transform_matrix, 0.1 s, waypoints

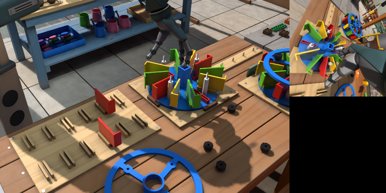R 202 -559 156, -32 8 -94, 60 -75 -27, 96, tips 15 -10 123, 21 102 125, 4 104 126. Base. Camera -522 -947 680, 65 42 -64, 55 -84 0
matrix: 0.731 0.600 -0.325 0.202 0.653 -0.754 0.076 -0.559 -0.199 -0.267 -0.943 0.156; gripper: 0.096; thumb: 0.015 -0.010 0.123; index: 0.021 0.102 0.125; middle: 0.004 0.104 0.126
base: 0.000 0.000 0.000

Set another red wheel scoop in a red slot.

matrix: 0.831 0.485 -0.272 0.166 0.534 -0.833 0.145 -0.541 -0.156 -0.266 -0.951 0.157; thumb: 0.015 -0.011 0.124; index: 0.021 0.104 0.125
